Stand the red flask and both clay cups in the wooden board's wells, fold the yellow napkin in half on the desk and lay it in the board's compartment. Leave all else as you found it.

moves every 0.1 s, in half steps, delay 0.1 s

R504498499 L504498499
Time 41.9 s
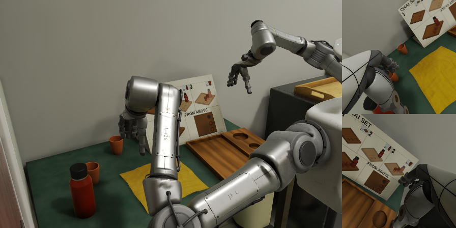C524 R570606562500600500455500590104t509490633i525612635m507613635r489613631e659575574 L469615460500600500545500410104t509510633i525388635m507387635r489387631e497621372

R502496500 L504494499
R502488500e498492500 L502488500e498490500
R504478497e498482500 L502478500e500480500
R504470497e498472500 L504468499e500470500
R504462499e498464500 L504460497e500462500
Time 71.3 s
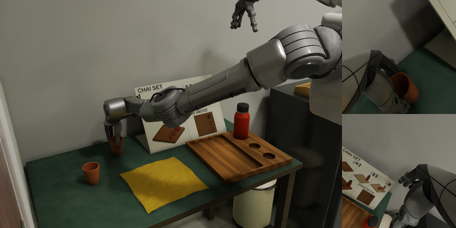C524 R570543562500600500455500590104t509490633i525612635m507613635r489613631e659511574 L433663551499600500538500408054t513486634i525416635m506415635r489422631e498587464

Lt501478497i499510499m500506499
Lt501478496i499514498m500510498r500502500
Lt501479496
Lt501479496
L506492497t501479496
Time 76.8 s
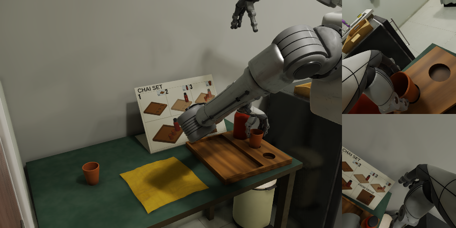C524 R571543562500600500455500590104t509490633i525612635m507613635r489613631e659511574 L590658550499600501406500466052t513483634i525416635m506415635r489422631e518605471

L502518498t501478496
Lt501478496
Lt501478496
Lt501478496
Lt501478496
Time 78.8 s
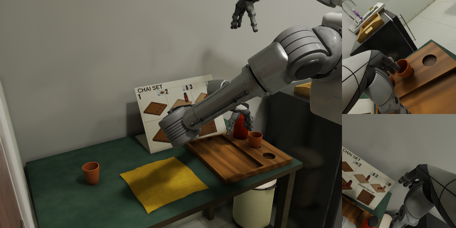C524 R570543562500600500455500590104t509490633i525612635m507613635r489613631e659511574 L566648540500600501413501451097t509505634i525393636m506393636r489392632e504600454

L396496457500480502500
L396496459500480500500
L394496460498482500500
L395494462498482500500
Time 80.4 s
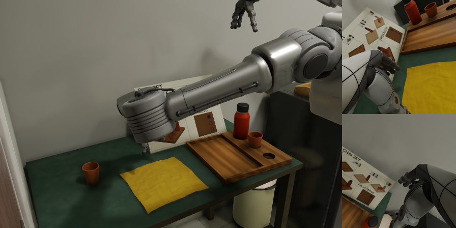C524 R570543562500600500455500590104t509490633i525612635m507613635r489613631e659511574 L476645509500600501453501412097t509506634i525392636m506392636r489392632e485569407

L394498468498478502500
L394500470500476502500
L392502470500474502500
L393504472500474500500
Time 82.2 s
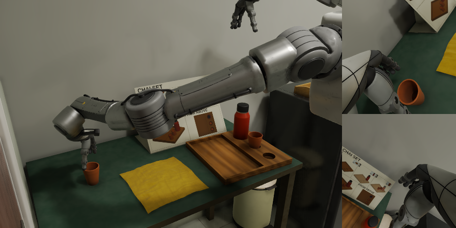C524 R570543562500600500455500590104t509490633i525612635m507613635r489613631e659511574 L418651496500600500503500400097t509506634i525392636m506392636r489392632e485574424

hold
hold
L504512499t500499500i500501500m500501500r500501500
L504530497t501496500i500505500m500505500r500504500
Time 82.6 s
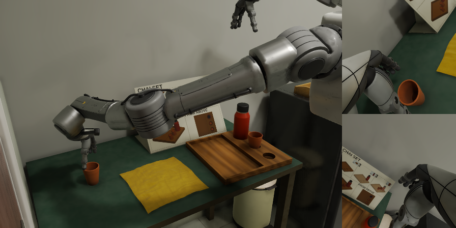C524 R570543562500600500455500590104t509490633i525612635m507613635r489613631e659511574 L418651496500600500503500400097t509506634i525392636m506392636r489392632e485574424

L504540497t501492500i500508500m500508500r500508500
L504538499t502490500i500510500m500510500r500510500
L504534499t502490500i500510500m500511500r500511500
L504530499t502490500i500511500m500511500r500511500
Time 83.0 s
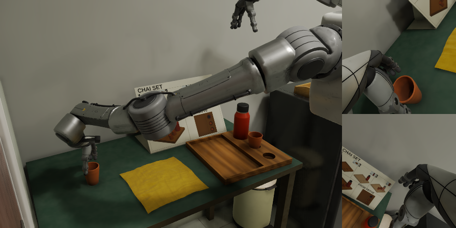C524 R570543562500600500455500590104t509490633i525612635m507613635r489613631e659511574 L417659496501600500503500400082t511498634i525401636m506400636r489399632e486578429

L504516499t502489500i500511500m500511500r500511500
Lt502490500i500511500m500511500r500511500
Lt502490500i500511500m500511500r500511500
Lt500502500i499500500m500511500r500511500
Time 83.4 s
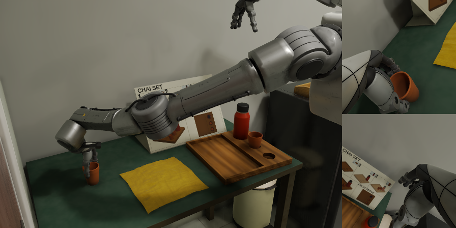C524 R570543562500600500455500590104t509490633i525612635m507613635r489613631e659511574 L417663496501600500503500400056t513486634i525414636m506414636r489413632e487580434

Lt500496499i499502499m500500499r500504500
Lt501486499i499505499m500500499
Lt502476497i499511498m500501498
L506496499t502477497m500505499
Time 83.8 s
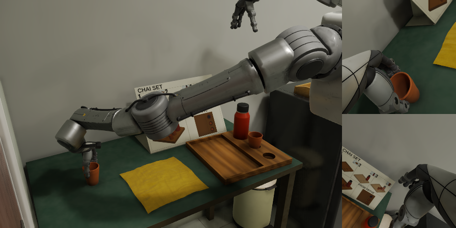C524 R570543562500600500455500590104t509490633i525612635m507613635r489613631e659511574 L417663496500600500503500400054t513486634i525416635m506416636r489421632e487580434

Lt502478496i499515498m500508498r500501500
Lt501479496m500509498r500502500
Lt501479496i499516497
L506494499t501479496
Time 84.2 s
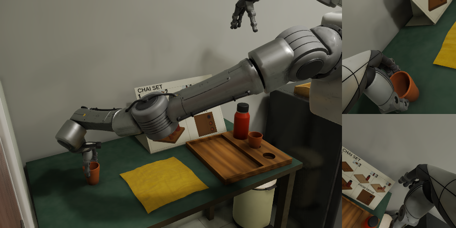C524 R570543562500600500455500590104t509490633i525612635m507613635r489613631e659511574 L417663496500600500503500400052t513484634i525415635m506416635r489422632e487580433

L513482506500504500500t501478497i499515498
L525470513500510502500t501478497m500507499e492486479
L548464525500518502500t502477496
L572462535500524500500t502477496
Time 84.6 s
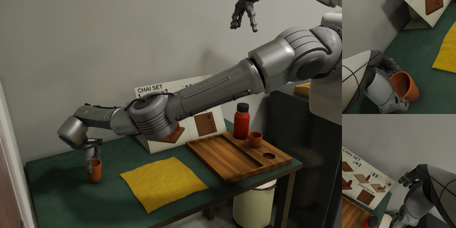C524 R570543562500600500455500590104t509490633i525612635m507613635r489613631e659511574 L420660498500600500498500400052t513484634i526416635m507417635r489423632e486579430

L589464540500528500500t502478496
L597466540500528500500t502478496
L603470537502526498500t502478496
L607472534502524498500t502478496e498490480
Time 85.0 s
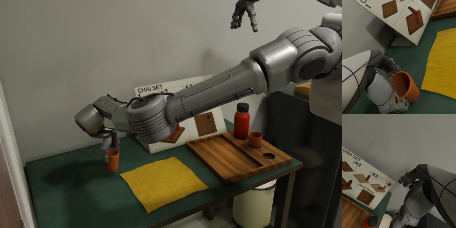C524 R570543562500600500455500590104t509490633i525612635m507613635r489613631e660511574 L438654506499600500479499402052t513484634i526416636m507417636r489423632e486576420

L608474532500522498500t502478496e497490486
L610478529500522498500t502478496e498494492
L610480529502522498500t502478496e499498496
L609482528502520500500t502478496
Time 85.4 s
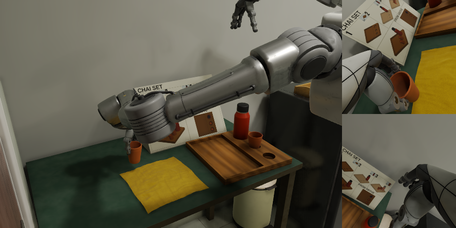C524 R570543562500600500455500590104t509490633i525612635m507613635r489613631e659511574 L461649513499600500463499407052t513484634i526416636m507417636r489423632e485574415

L609484526500520500500t502478496
L611484523500520498500t502478496
L610484521502518498500t502478496i498515497
L612488519502518498500t502478496
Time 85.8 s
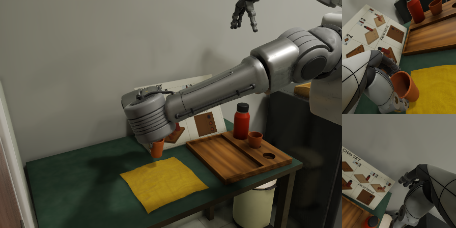C524 R570543562500600500455500590104t509490633i525612635m507613635r489613631e659511574 L483646518499600500450500413052t513484634i526416636m507417636r489423632e485573415

L612490519500518498500t502478496
L612490519500518500500t502478496i498515498
L612492519500518500500t502478496
L613494517500518500500t502478496
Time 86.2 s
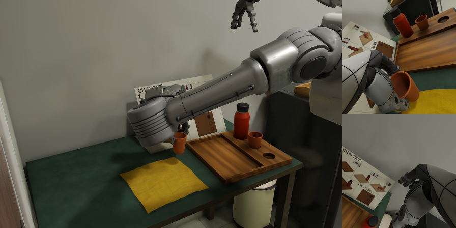C524 R570543562500600500455500590104t509490633i525612635m507613635r489613631e659511574 L506645522499600500439500420052t513484634i525416635m507417636r489423632e486577417

L613494515500518498500t502478496
L613496513500518498500t502478496
L613498513502518500500t502478496
L612500511502518500500t502478496
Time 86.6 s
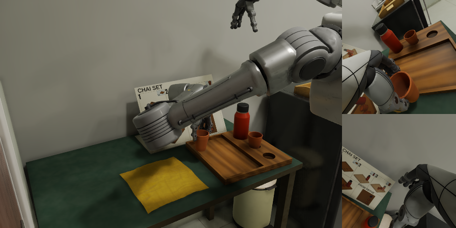C524 R570543562500600500455500590104t509490633i525612635m507613635r489613631e659511574 L529644525500600500430500429052t513484634i525416636m507417636r489423632e489584424

L612500509500518498500t502478496
L614502508500518498500t502478496
L614506508500518500500t502478496
L613506506502518500500t502478496
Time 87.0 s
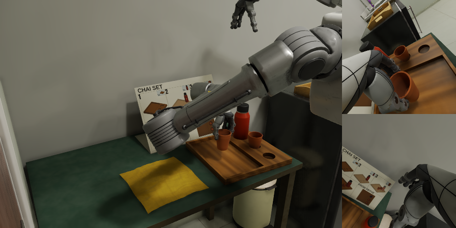C524 R570543562500600500455500590104t509490633i525612635m507613635r489613631e659511574 L553645527500600500421500439052t513484634i525416636m507417636r489423632e494592434

L613508504502518500500t502478496
L613510502500520500500t502478496
L612512500500520498500t502478496
L610516499500520498500t502478496
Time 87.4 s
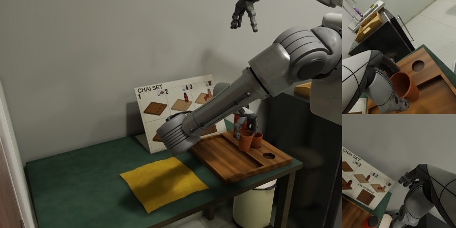C524 R570543562500600500455500590104t509490633i525612635m507613635r489613631e659511574 L576648529500600500413500450052t513484634i525416636m507417636r489423632e502602445

L602518498500518500500t502478496
L591518496500516500500t502478496
L570514494502514500500t502478496
L548508495502510500500t502478496
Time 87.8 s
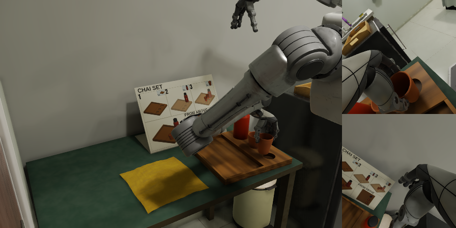C524 R571543562500600500455500590104t509490633i525612635m507613635r489613631e659511574 L596652528500600500408500462052t513484634i525416636m507417636r489423632e513609456

L524504497t502478496
Lt502478496
Lt502478496
Lt502478496
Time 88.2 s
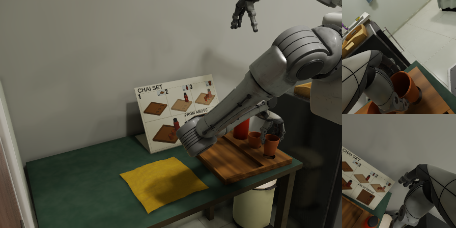C524 R571543562500600500455500590104t509490633i525612635m507613635r489613631e659511574 L600653528500600500406500465052t513484634i525416636m507417636r489423632e517611459

Lt502478496
Lt502478496
L502498498t502478496
Lt502478496
L500500498t503478496
Lt503478496
Lt503478496
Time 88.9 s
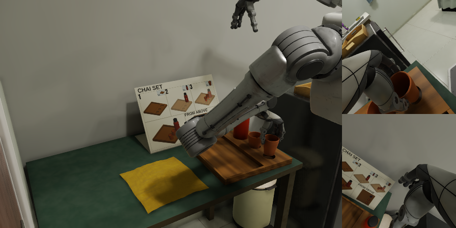C524 R571543562500600500455500590104t509490633i525612635m507613635r489613631e659511574 L600653528500600500407500464052t513484634i525416636m507417636r489423632e516611458

Lt503478496
L502502500t503478496
L502512502498500498500t503478496
L502522502t503478496
L502524502t503478496
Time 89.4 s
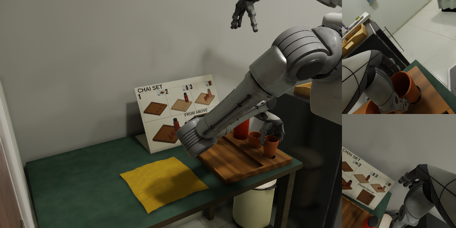C524 R571543562500600500455500590104t509490633i525612635m507613635r489613631e659511574 L600655528501600499407500464052t513484634i525416636m507417636r489423632e517611458

L502524500t503478496
L502524498t503478496
L502518498t503478496
L502508498t503478496
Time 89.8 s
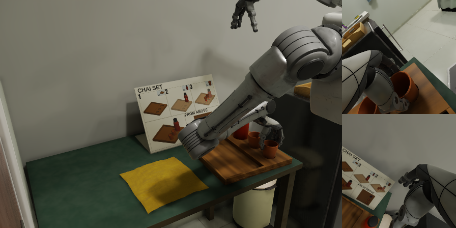C524 R571543562500600500455500590104t509490633i525612635m507613635r489613631e659511574 L600661529501600499407500464052t513484634i525416636m507417636r489423632e518612457

Lt503478496
Lt503478496
Lt503478496
Lt501489499i499508499m500504499
L502498498t500501500i500501500m500501500
Li500499500m500499500r500499500
hold
